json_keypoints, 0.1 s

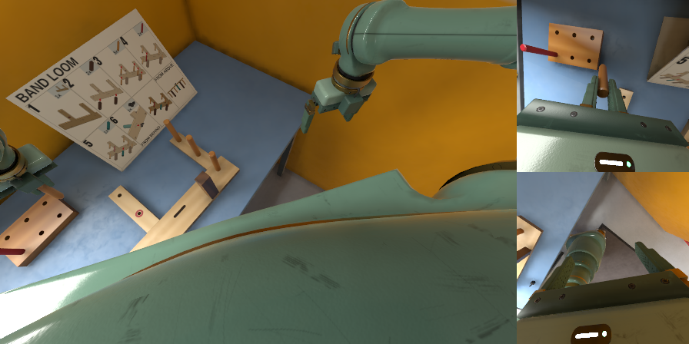R 349 -258 231, -2 0 -100, 1 -100 0, 110. L 411 453 172, 10 35 -93, 60 -77 -22, 18. Base. Camera 110 4 629, 37 -13 -92, -30 -95 2
{"right": {"points": [351.1, -257.4, 351.4, 348.5, -192.9, 231.1, 349.7, -322.9, 231.7]}, "left": {"points": [398.3, 410.9, 283.9, 422.2, 438.4, 168.0, 399.4, 467.3, 176.3]}, "base": [0.0, 0.0, 0.000]}

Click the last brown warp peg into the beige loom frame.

{"right": {"points": [350.8, -257.3, 351.5, 348.2, -192.7, 231.3, 349.5, -322.7, 231.8]}, "left": {"points": [403.1, 378.4, 281.3, 414.3, 389.0, 161.8, 402.3, 405.3, 163.9]}}
